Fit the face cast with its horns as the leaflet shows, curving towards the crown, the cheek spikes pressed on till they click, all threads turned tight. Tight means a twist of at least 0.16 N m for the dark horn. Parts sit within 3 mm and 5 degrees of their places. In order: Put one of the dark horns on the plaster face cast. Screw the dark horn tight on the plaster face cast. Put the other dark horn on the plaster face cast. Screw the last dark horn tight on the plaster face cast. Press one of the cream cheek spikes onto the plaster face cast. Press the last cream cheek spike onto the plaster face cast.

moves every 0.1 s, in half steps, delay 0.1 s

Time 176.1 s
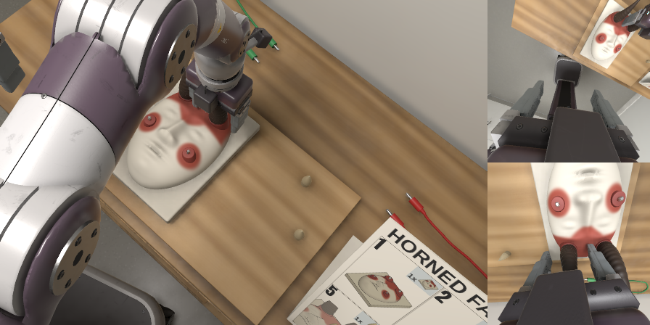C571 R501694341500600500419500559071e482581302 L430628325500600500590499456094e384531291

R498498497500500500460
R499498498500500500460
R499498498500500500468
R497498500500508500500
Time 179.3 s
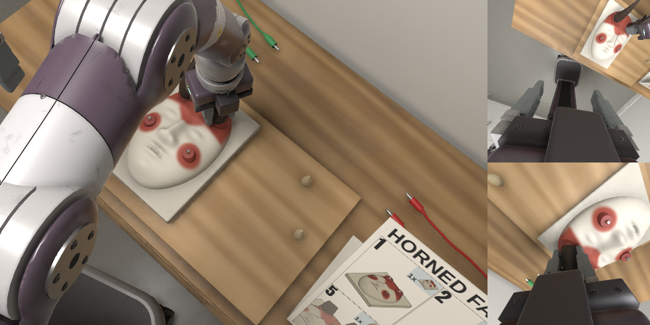C571 R501694340500600501401500484031e482581302 L430628325500600500590499456094e384531291

R499498498498584501500
R497498500500550500540
R497498500500520500540
R499498498500496500524
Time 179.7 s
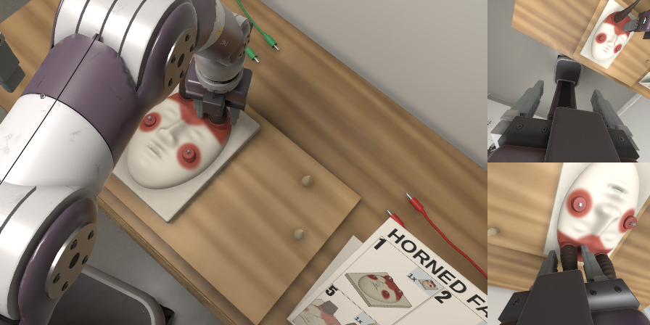C571 R501694340500600500403500526071e481582302 L430628325500600500590499456094e384531291

R499498498500454500500
R499498498500414500500
R499498498500396500500
R499500498500392500500
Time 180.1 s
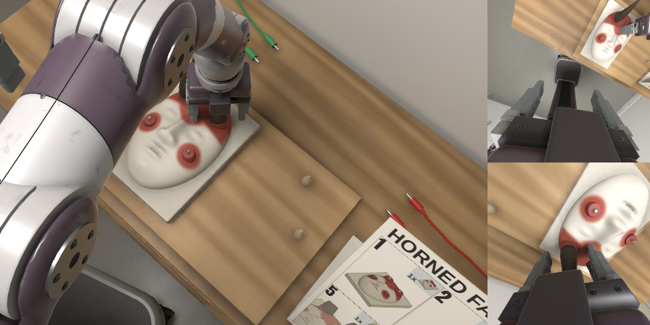C571 R501694340500600500403500476072e481582302 L430628325500600500590499456094e384531291

R499500498501392502500
R499498498501392502500
R499498498500392500500
R499498498502392499500
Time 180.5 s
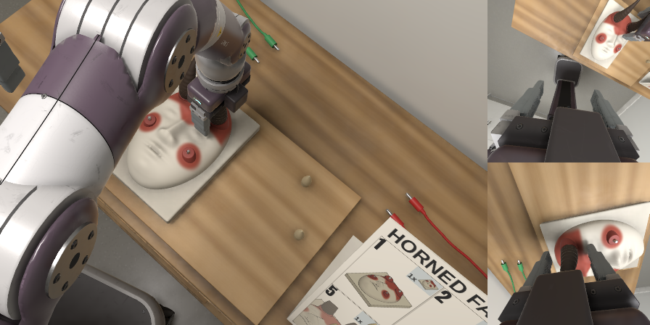C571 R501694341500600500448500415072e481582302 L430628325500600500590499456094e384531291

R499498498500394500500
R499498498500394500500
R497498500500392500500e503498508 Le501502502
R499498498501392502500
